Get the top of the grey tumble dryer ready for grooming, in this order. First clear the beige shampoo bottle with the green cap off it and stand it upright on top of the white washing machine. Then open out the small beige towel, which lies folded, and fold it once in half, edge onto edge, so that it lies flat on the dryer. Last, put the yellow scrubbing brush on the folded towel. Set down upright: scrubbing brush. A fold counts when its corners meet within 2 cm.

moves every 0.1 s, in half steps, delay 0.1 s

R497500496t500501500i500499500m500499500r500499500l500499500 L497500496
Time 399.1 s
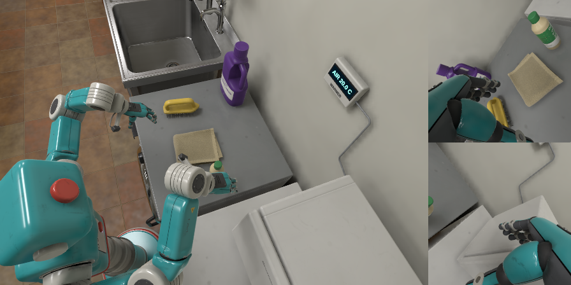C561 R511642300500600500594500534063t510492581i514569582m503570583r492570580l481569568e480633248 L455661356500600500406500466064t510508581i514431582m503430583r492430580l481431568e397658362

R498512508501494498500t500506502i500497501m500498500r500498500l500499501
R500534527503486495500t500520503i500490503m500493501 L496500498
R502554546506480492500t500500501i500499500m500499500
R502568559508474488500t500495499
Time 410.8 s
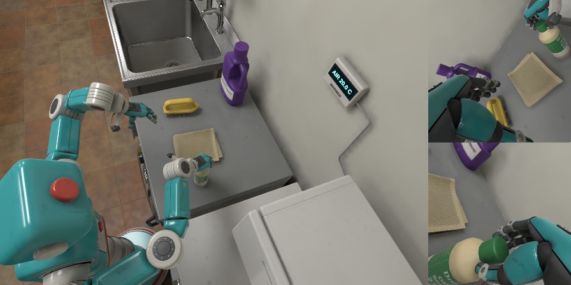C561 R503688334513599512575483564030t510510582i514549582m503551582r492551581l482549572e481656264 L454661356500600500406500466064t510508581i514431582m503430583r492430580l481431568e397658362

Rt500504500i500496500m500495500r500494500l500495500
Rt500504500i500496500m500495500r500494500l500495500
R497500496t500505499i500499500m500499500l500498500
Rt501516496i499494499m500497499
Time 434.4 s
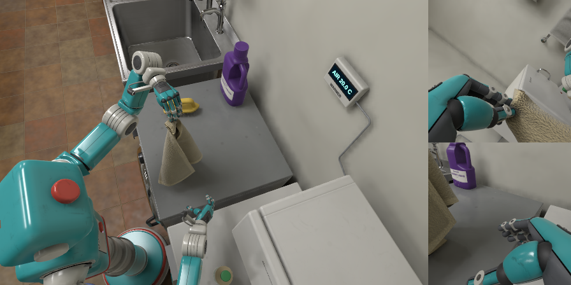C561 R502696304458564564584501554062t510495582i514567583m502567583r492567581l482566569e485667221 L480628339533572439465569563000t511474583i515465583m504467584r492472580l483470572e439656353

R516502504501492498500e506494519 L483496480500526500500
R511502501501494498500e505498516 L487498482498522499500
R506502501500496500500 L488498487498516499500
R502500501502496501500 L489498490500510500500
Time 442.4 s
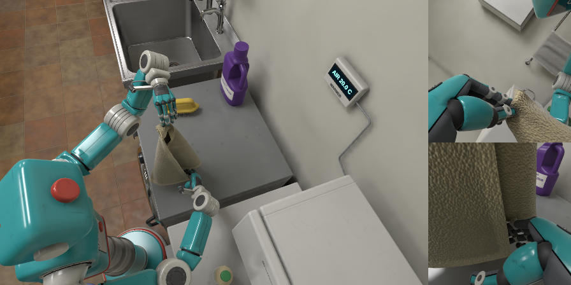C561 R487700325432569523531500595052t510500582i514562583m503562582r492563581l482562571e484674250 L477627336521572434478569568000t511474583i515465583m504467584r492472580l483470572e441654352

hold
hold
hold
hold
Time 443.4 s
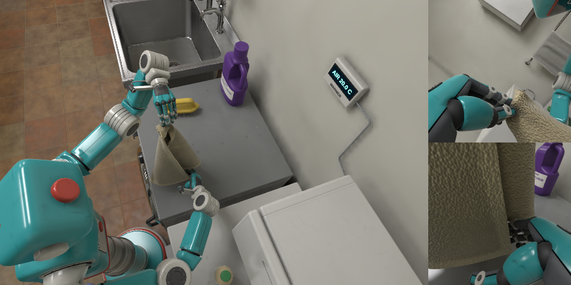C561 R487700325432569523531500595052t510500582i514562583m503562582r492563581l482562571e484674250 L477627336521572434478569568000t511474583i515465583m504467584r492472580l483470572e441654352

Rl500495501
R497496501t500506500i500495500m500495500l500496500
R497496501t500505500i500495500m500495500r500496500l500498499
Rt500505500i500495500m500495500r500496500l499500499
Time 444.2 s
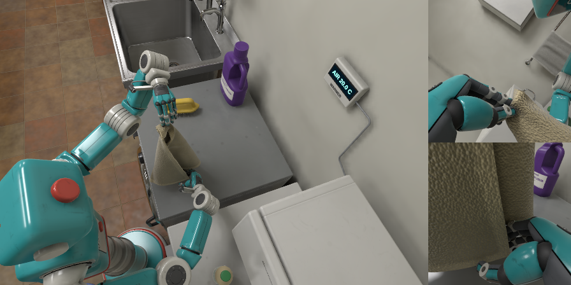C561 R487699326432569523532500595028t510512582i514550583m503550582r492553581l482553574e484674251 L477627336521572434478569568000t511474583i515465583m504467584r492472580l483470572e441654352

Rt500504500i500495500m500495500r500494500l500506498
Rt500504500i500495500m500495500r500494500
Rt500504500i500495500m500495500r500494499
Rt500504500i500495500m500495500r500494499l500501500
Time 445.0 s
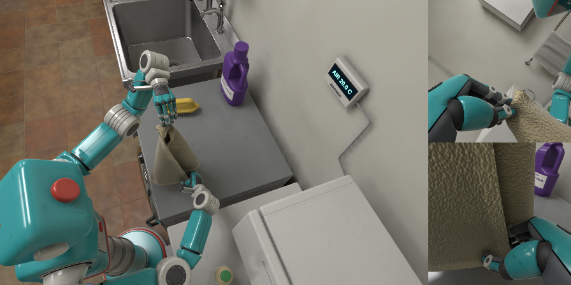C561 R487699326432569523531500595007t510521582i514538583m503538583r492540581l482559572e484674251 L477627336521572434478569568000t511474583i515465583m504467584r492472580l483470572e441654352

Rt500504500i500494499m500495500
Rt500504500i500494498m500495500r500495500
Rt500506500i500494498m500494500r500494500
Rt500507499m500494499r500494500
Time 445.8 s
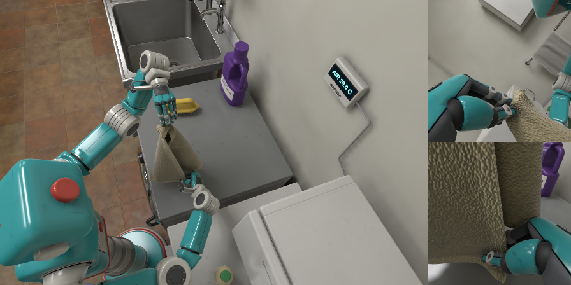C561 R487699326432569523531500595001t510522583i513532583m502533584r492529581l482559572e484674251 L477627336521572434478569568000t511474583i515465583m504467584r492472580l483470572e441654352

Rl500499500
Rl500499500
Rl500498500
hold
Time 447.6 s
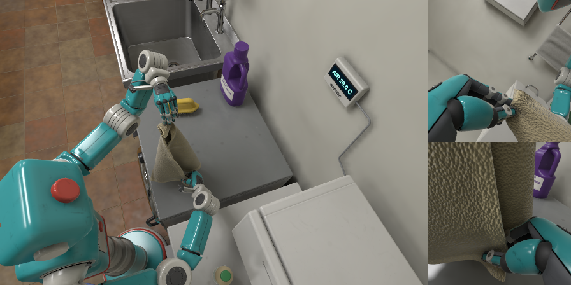C561 R488697325435572525533498594000t510523583i515533583m502534585r492528581l482553572e485673251 L478628338526572436473569567000t511474583i515465583m504467584r492472580l483470572e440654353

R521470493502514483500l500499500e510470489 L513510533502464501500
R522470491501516480500l500499500 L513510536500462500500
R521470493501514480500i497486493l500499500 L513510536500462500500
R521470493503514481500l500499500 L513510536501462503500
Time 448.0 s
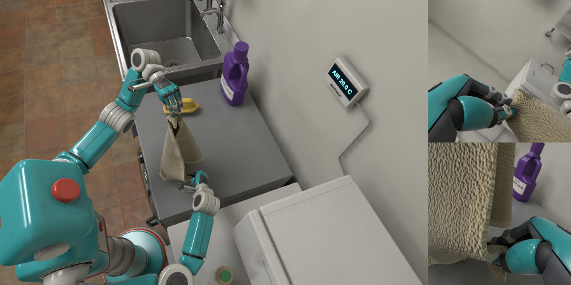C561 R494692325448579531542493590000t510523583i515533583m502534585r492528581l482551572e487667247 L482630347541572445456569557000t511474583i515465583m504466584r492472580l483470572e436656355

R521470493502514483500l500499500 L514510534501462503500
R521470493502514483500l500499500 L514510534500462500500
R521470493503514481500l500499500 L514510534500462500500
R521470493503514481500l500498500 L517512533502462501500
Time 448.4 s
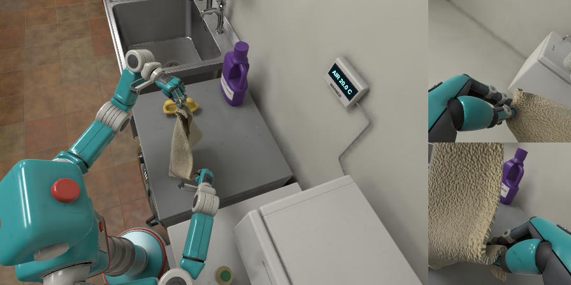C561 R499686324462585537550485585000t510523583i515533583m502534585r492528581l482550572e488661245 L486633356554573458441568543000t510474583i515466583m504466584r492472580l483470572e431658358

R523468494503514481500 L518512531502462501500
R522468495501514480500 L516512530502462501500
R522468495501516480500l500499500 L516512530499462502500
R521470497502516483500l500499500 L518512531499462502500
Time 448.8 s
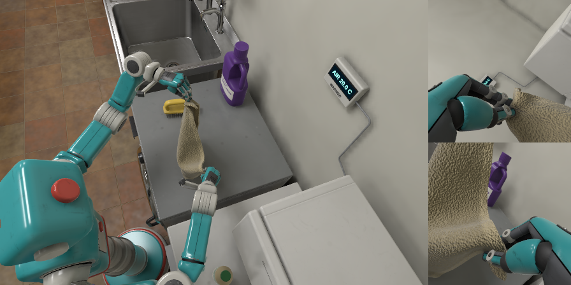C561 R505679324478589541556477580000t510524583i515533583m502534585r492528581l482549572e488656243 L490636364563574475430567525000t510474583i515466583m504466584r492472580l483470572e428661359

R521470497502514483500 L519512529502462501500
R523470498503514481500l500499500 L520514528502462501500
R523468498503514481500l500499500 L522516527501462503500
R523468498501514480500e493474510 L522516527501462503500
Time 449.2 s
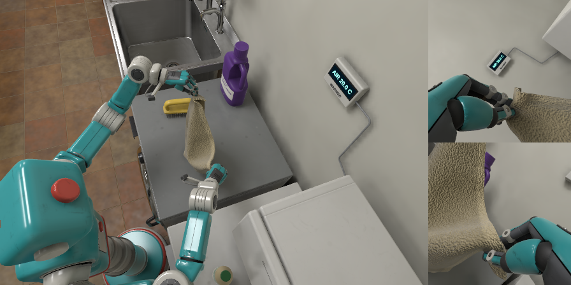C561 R511673324495590544560468573000t510524583i515533583m502534585r492528581l482547572e487651243 L495639371566575493425566505000t510474583i515466583m504466584r492472580l483470572e426663360

R523468498501514480500l500499500e494478513 L522516527502464501500
R522466500503514481500 L521516524500464500500
R522468500503514481500l500499500 L524516523500462500500
R522468500503514481500l500499500 L524516523502462501500
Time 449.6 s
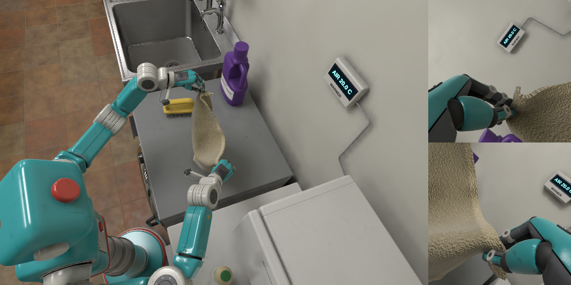C561 R517666325512589544563459566000t510524583i515533583m502535585r492528581l481546572e486646245 L500643378565575511426566484000t510474583i515466583m504466584r492472580l483470572e427664359

R524468501502514483500 L524516523501462503500
R524466501502514483500l501499500 L524516523499462502500
R522466500501514480500l501499500 L524516523500462500500
R522468500501514480500 L524516523502462501500
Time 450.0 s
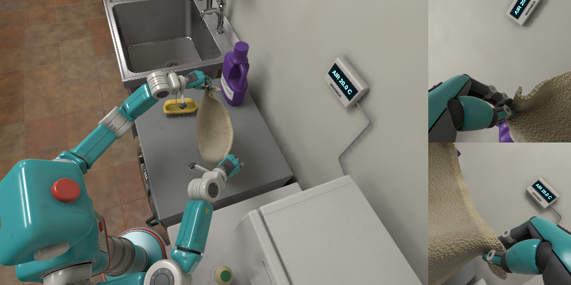C561 R524659326528586543563450559000t510524583i515533583m501535585r492528581l482545572e485644248 L506646384558576528433565464000t510474583i515466583m504466584r492472580l483470572e432665357

R522470500503514481500l500499500 L522516522502464501500
R520472501504514484500 L521514521502466501500
R516476499503512486500 L518512518502472501500
R512480499501508489500l500499500 L513508511501478503500
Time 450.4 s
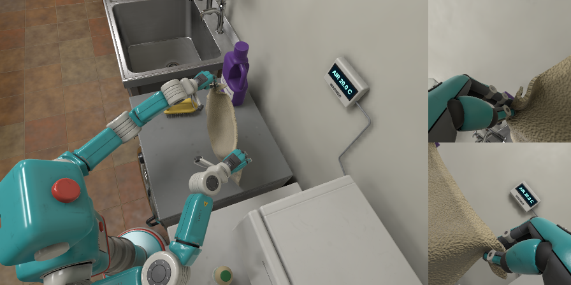C561 R529653327543581541562441552000t510524583i515533583m501535586r492528581l482544572e484642252 L511650390549576543443565449000t510474583i515466583m504466585r492472580l483470572e439664353

R508486497499504493500 L506506505500484500500
hold
Rl500499500
hold
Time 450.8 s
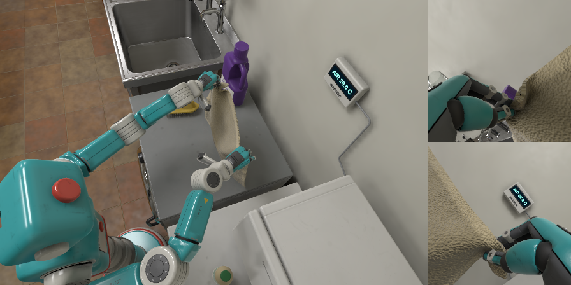C561 R531651327547579539560439551000t510524583i515533583m501535586r492528581l482544572e483641254 L513651392544576547448565444000t510474583i515466583m504466585r492472580l483470572e443662350

hold
Rl500499500
hold
R496502496 L496498494
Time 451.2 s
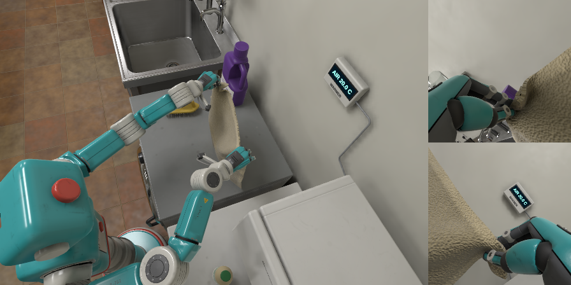C561 R531651327547579539560439551000t510524583i515533583m501535586r492528581l482542572e483641254 L513651392544576547448565444000t510474583i515466583m504466585r492472580l483470572e443662350

Rl500499500
L494498495
hold
Rl500499500 L496498496
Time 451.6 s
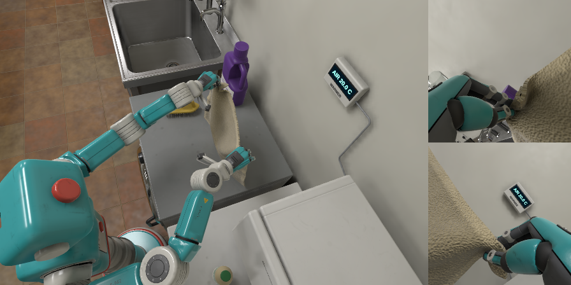C561 R531651327547579539560439551000t510524583i515533583m501535586r492528581l482541572e483642254 L513651392544576547448565444000t510474583i515466583m504466585r492472580l483470572e442663351

hold
hold
Rl500499500
hold
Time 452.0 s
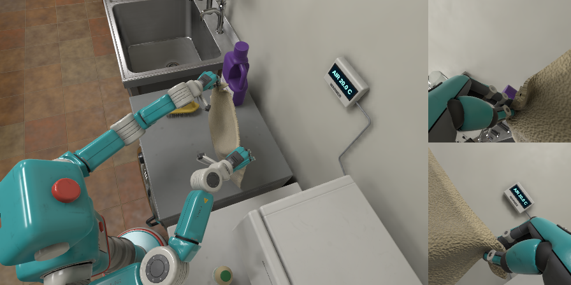C561 R531651327547579539560439551000t510524583i515533583m501535586r492528581l482541572e483642254 L513651392544576547448565444000t510474583i515466583m504466585r492472580l483470572e443663350

hold
Rl500499500
hold
hold
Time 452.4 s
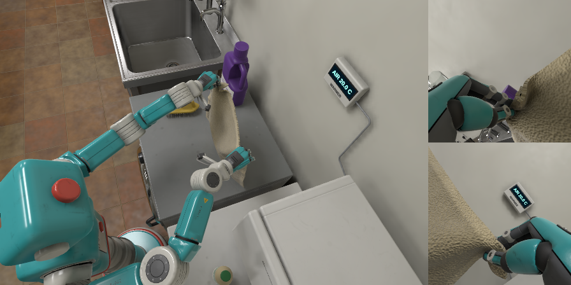C561 R531651327547579539560439551000t510524583i515533583m501535586r492528581l482540572e483642254 L513651392544576547448565444000t510474583i515466583m504466585r492472580l483470572e443663351

Rl500499500
hold
hold
Rl501499500
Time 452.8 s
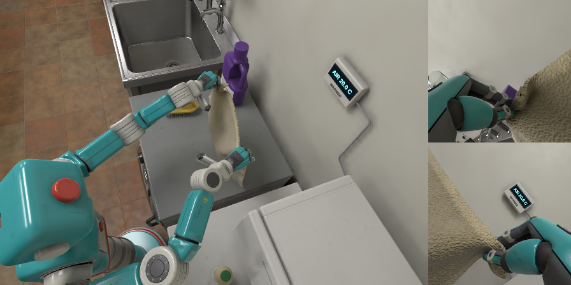C561 R531651327547579539560439551000t510524583i515533583m501535586r492528581l481539572e483642254 L513651392544576547448565444000t510474583i515466583m504466585r492472580l483470572e443663351

hold
hold
Rl500499500
hold
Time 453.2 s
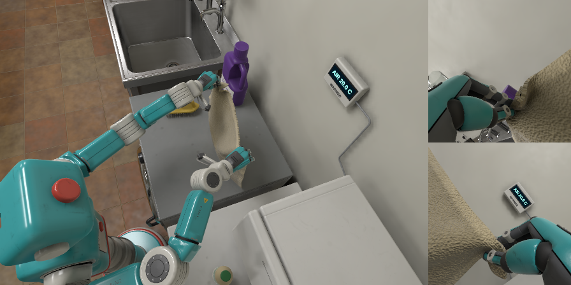C561 R531651327547579539560439551000t510524583i515533583m501535586r492528581l482538572e483642254 L513651392544576547448565444000t510474583i515466583m504466585r492472580l483470572e443663351

hold
Rl501499500
hold
R494506495l500499500 L496504496499500502500
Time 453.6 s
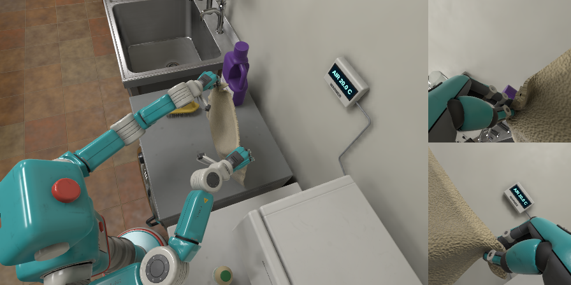C561 R531651327547579539560439551000t510524583i515533583m501535586r492528581l482537572e483642254 L513651392544576547448565444000t510474583i515466583m504466585r492472580l483470572e443663351

R493526496499502502500 L495524497
R489546495498502504500l500499499 L491546496498500504500
R479562494497500505500l501498499e507520495 L485564495498502504500e479536512
R465568489495502506500l501499500 L475572492496502504500
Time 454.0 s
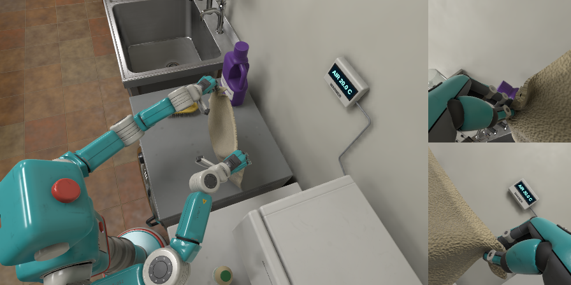C561 R530658327546580538562440551000t510524583i515533583m501535586r492528581l482536572e484644253 L512658392543578546447563443000t510474583i515466583m504466585r492472580l483470572e441666351

R454566484493502510500 L463572488492502507500
R449562481493502510500 L453566483490502511500
R446560478493502510500 L447560480490502511500
R444558479493502510500l500499500 L443556480491502509500
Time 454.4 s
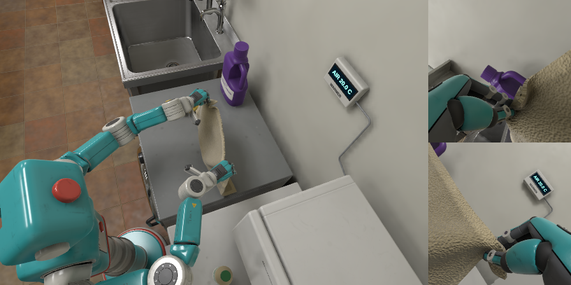C561 R521672324541585534566447553000t510524583i515533583m501535586r492528581l482536572e486648250 L504673390539583541442556441000t510474583i515466583m504466584r492472580l483470572e432675355

R444556479493502510500 L439554479491502509500
R442554478493502510500e504518497 L440552477490502511500
R440552477493502510500l500499500e503516499 L438550476490502511500
R441550475493502510500e504518502 L438550476491502509500
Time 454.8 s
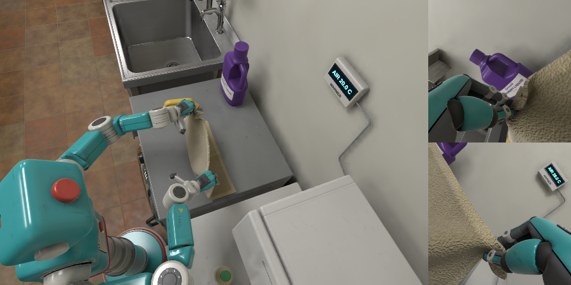C561 R507686320535590528571455554000t510524583i515533583m501535586r492528581l482535572e487653247 L490687385533588533437547438000t510474583i515466583m504466584r492472580l483470572e415680359

R441552475493502510500e500520504 L438550476491502509500
R440552477494502508500l501499500 L438548476491502509500
R440552477494502508500 L437548478491502509500e443466507
R440550477493502510500 L437550478491502509500e447452507
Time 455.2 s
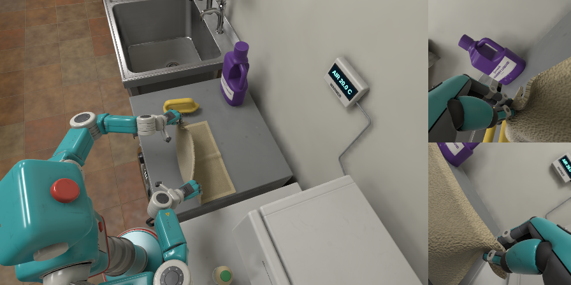C561 R496696316530592524574462555000t510524583i515533583m501535586r492528581l482534572e487656247 L479696381529592528434540437000t510474583i515466583m504466584r492472580l483470572e404677360

R442552478493502510500l500499499 L437550478491502509500
R442552478493502510500 L438550476491502509500
R442552478493502510500 L439552474490502511500
R445552477493502510500e490534520 L438550476490502511500
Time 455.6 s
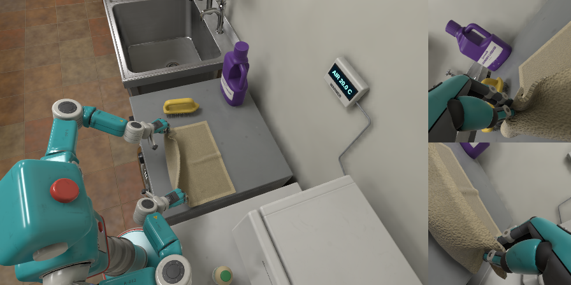C561 R482709311523596517578471556000t510524583i515533583m502535585r492528581l482533571e486665251 L465709376522595521430530435000t510474583i515466583m504466584r492472580l483470572e395659362

R448548479494502508500e490530520 L442544478491500509500
R453542481495502506500 L449538481492500507500
R462532486495500506500 L459532484495500506500
R472522488496500504500 L470522489496502504500
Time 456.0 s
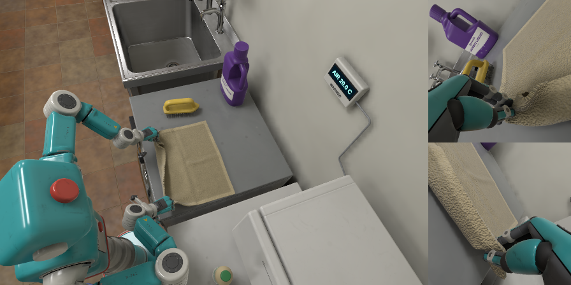C561 R473717307519597513580477556000t510524583i515533583m502535585r492528581l482533571e485670253 L455717372517597515428523435000t510474583i515466583m504466584r492472580l483470572e395653361

R486512493 L483510494
hold
hold
hold
hold
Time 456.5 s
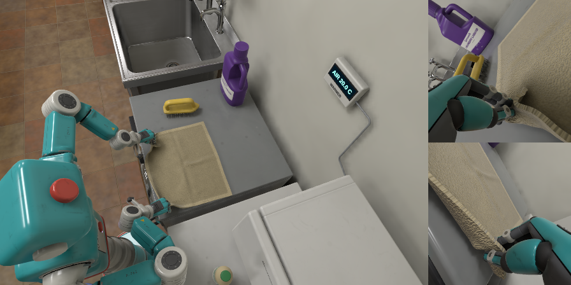C561 R471720307517598512580479556000t510524583i515533583m502535585r492528581l482533571e484673255 L452719371515598514427521435000t510474583i515466583m504466584r492472580l483470572e395652361

R499498497
R501496498 L498498499
L500498500
hold
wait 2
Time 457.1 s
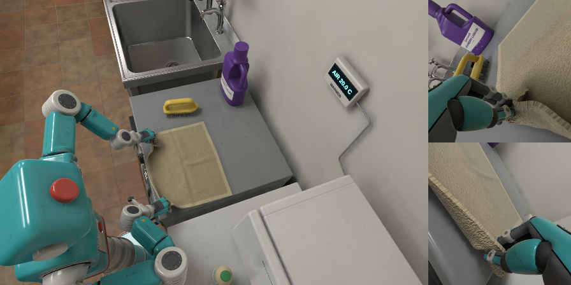C561 R471719307517598512580479556000t510524583i515533583m502535585r492528581l482533571e484672254 L453719372515598514427521435000t510474583i515466583m504466584r492472580l483470572e395652361

hold
R512482504 L510482503503494499500
R527464509503498499500 L523464507504488497500
R540450513504496497500 L533450510506484496500
R547442514502494496500e513448482 L539442511506482496500
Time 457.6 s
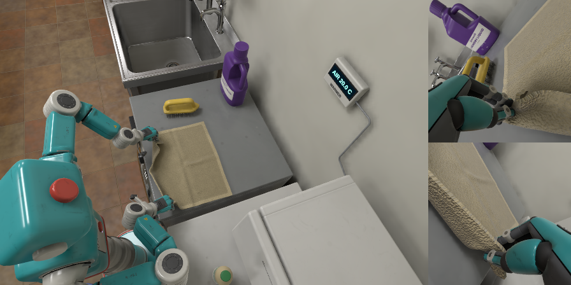C561 R476713309518597513579478557000t510524583i515533583m502535585r492528581l482533571e486668252 L457713374516597517432523430000t510474583i515466583m504466584r492472580l483470572e395653361

R548438515502494496500 L543436512506482496500
R549438518504494497500 L541438516506480496500e505620494
R555444520504494497500 L544446520506476496500
R561456521502494496500 L552456517507476495500
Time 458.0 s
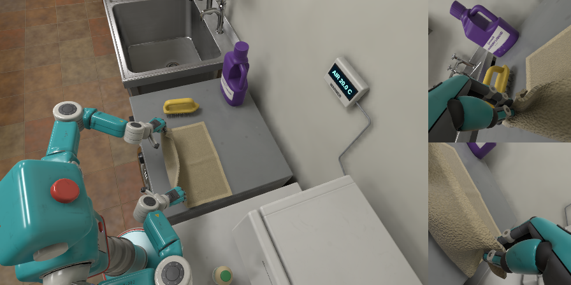C561 R486702313519597516576476560000t510524583i515533583m502535585r492528581l482533571e487660249 L466702377515596523443528423000t509474583i515466583m504466584r492472580l483470572e395666361

R567482522503494495500 L557478515509474496500
R569506523504492496500 L556500517510472494500
R564530523504492496500 L554524518510470494500
R558546522504492496500e496530518 L550540516510470494500
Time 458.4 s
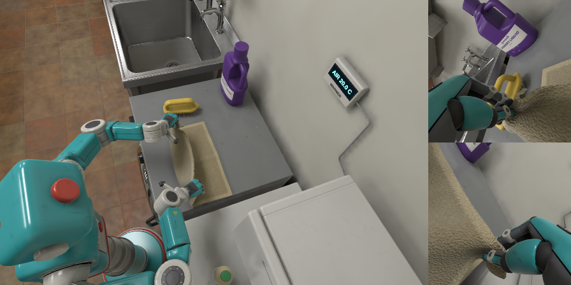C561 R500700318521596519572472563000t510524583i515533583m502535585r492528581l482533571e487658248 L478699382514594531460534415000t509474583i515466583m504466584r492472580l483470572e411684357

R553554520504492496500 L547544514509474496500
R549554518 L542542514509478496500
R542550514501498498500 L540540513
R535544511 L537534512503496499500
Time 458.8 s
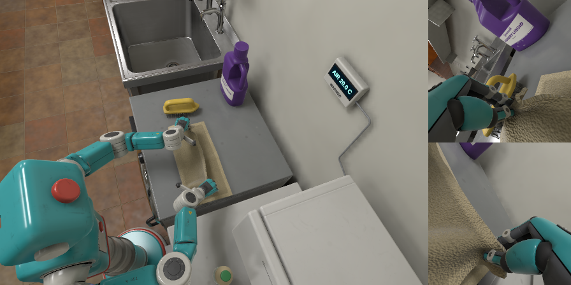C561 R512711323522595521569469566000t510524583i515533583m502535585r492528581l482533571e486665251 L488709386510592539477540411000t509474583i515466583m504466585r492472580l483470572e425689351

R523534507 L530526508
R516524504 L520518505
R507512499 L508508502
hold
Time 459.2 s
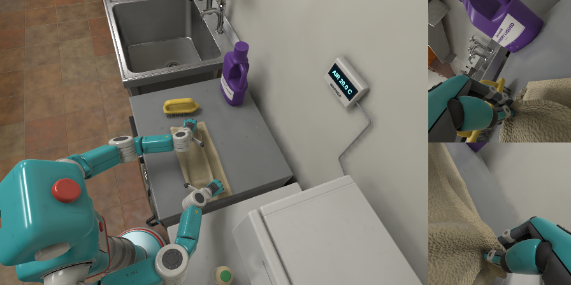C561 R517718325522595521569469566000t510524583i515533583m502535585r492528581l482533571e484671256 L494714388510591539478541411000t509474583i515466583m504466585r492472580l483470572e433690347

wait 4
R496498496
hold
hold
hold
R499498497 L506500501
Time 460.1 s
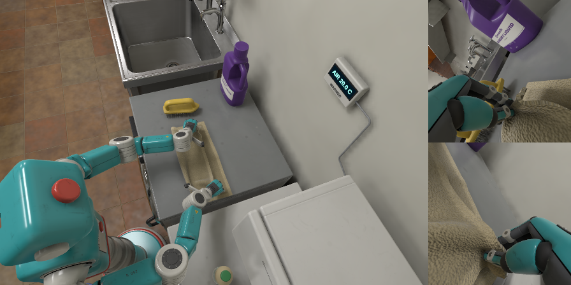C561 R517718325522595521569469566000t510524583i515533583m502535585r492528581l482533571e483671256 L494714388510591539478541411000t509474583i515466583m504466585r492472580l483470572e433690346

R504498497 L515502505
R509498500 L521504506
R512498499 L523510507
R512498499 L514518503
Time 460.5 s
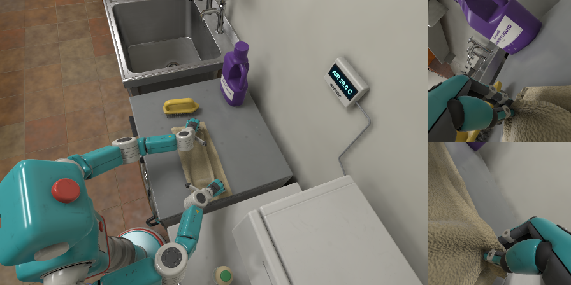C561 R519718325522595521569469566000t510524583i515533583m502535585r492528581l482533571e483671257 L498715390510591539478541411000t509474583i515466583m504466585r492472580l483470572e437688345

R509498500 L504524497500502500500
R505498498 L496520496495512502500
R502498496 L493512496488524505500
R500500496 L495506497486530506500
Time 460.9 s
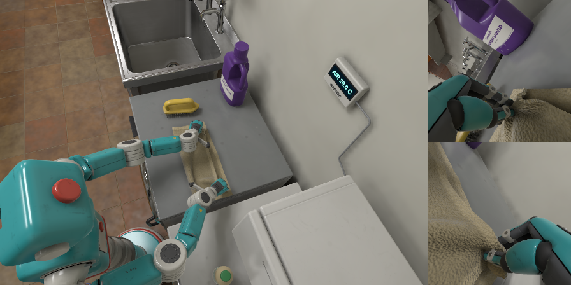C561 R522718326522595521569469566000t510524583i515533583m502535585r492528581l482533571e482671260 L500720390510592538474539412000t509474583i515466583m504466585r492472580l483470572e441687342

R499500493 L496504496486530506500
R499502488 L496504496488530505500
R499502484 L496502496488526505500
R500504482 L496502496489522504500
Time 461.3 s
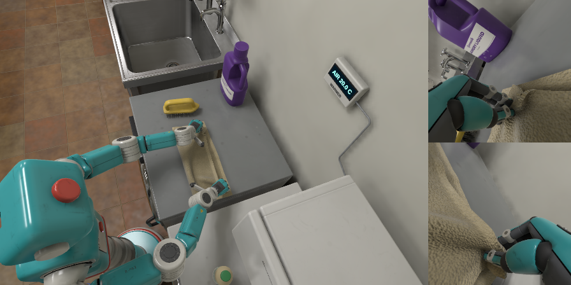C561 R522719325522595521569469566000t510524583i515533583m502535585r492528581l482533571e482672259 L500722390513596524451528417000t509474583i515466583m504466584r492472580l483470572e436687346

R500504482 L497502496492516503500
R499504484 L495500497496510503500
R497504487
L496498496500500500500
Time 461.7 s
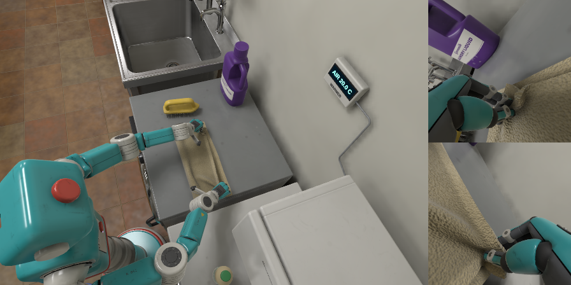C561 R523720323522595522569469566000t510524583i515533583m502535585r492528581l482533571e483672257 L500723390513597518442523421000t509474583i515466583m504466584r492472580l483470572e435686347

hold
hold
L496498498496490494500r500499500l500499500
L496496500490480488500t502483492i498505497m499502497r499492502l497494502
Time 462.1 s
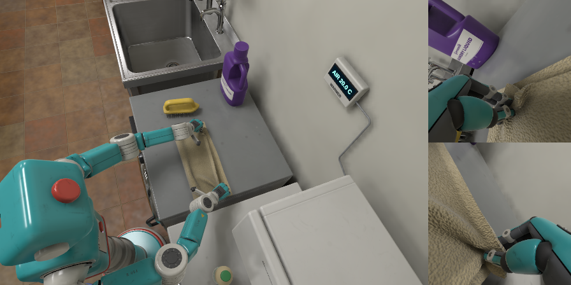C561 R523720323522595521569469566000t510524583i515533583m502535585r492528581l482533571e483673257 L500723390514597518443523421000t509474583i515466583m504466584r492472580l483470572e435686347

R498498495 L496496500488478487500t501506500i500488501m499486500r498480502l496481502
R501498498 L496496503489478486500t501522499i500479500m499478499r499472501l500475500
R501498498 L496496503489476486500t501527500i500476499m500477499r501476499l501479498
R501498498 L496496503489476486500t500526498i499483498m500483498r501487498l502485497
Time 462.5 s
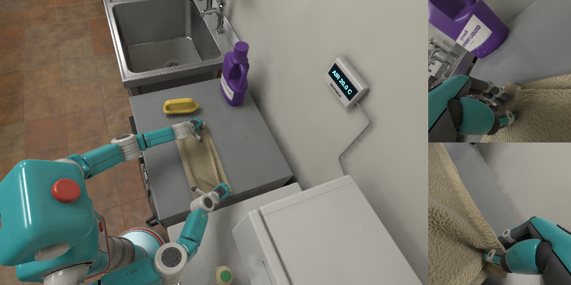C561 R524720323522595521569469566000t510524583i515533583m502535585r492528581l482533571e483673257 L500723392521597513459520411023t510484583i515451584m503450584r490449582l480451574e436686346

R501498498 L494498504489476486500t500519497i499493499m500493499r502494498l501492498
L494498504487478487500t500513497r501498499l501494498
R497498496 L492498503488478487500m500501500
L492498503489478486500l500498499
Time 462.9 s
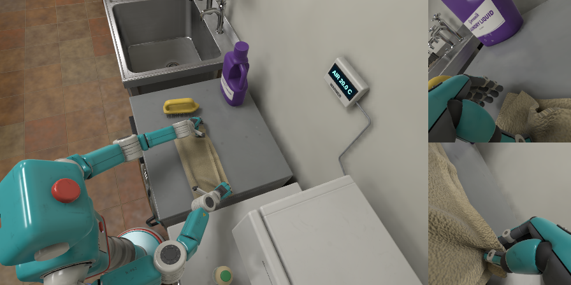C561 R525720324522595521569469566000t510524583i515533583m502535585r492528581l482533571e482673259 L500723393529595508479514403057t510506580i514440583m503440583r492440580l482440572e439685345

L492498503490480488500t500500499
L493498501493484492500t500497500
L494496499498492495500t500494501
L495494502t500493502
